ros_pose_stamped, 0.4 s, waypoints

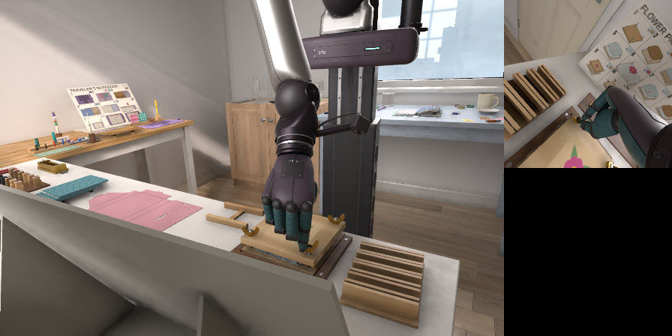R 567 54 62, 0 0 -100, 97 24 0, 0, tips 14 36 125, 17 49 125, 7 44 66, -10 42 59, -22 41 53. Base. Camera 974 199 331, -83 -46 -31, -46 88 -6
pose: {position: {x: 0.5667, y: 0.0537, z: 0.0616}, orientation: {x: -0.615, y: -0.789, z: 0.002, w: 0.001}}
gripper: {position: 0.0000}
thumb: {thumb_x: 0.0144, thumb_y: 0.0359, thumb_z: 0.1246}
index: {index_x: 0.0169, index_y: 0.0494, index_z: 0.1250}
middle: {middle_x: 0.0066, middle_y: 0.0440, middle_z: 0.0662}
ring: {ring_x: -0.0097, ring_y: 0.0417, ring_z: 0.0585}
little: {little_x: -0.0219, little_y: 0.0409, little_z: 0.0530}
base: {forward: 0.0000, left: 0.0000, turn_left: 0.000}

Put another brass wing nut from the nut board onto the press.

pose: {position: {x: 0.5665, y: 0.0534, z: 0.0614}, orientation: {x: -0.614, y: -0.789, z: 0.001, w: 0.000}}
gripper: {position: 0.0110}
thumb: {thumb_x: 0.0151, thumb_y: 0.0246, thumb_z: 0.1245}
index: {index_x: 0.0151, index_y: 0.0658, index_z: 0.1268}
middle: {middle_x: 0.0066, middle_y: 0.0440, middle_z: 0.0682}
ring: {ring_x: -0.0097, ring_y: 0.0417, ring_z: 0.0605}
little: {little_x: -0.0219, little_y: 0.0409, little_z: 0.0550}
base: {forward: 0.0000, left: 0.0002, turn_left: 0.000}
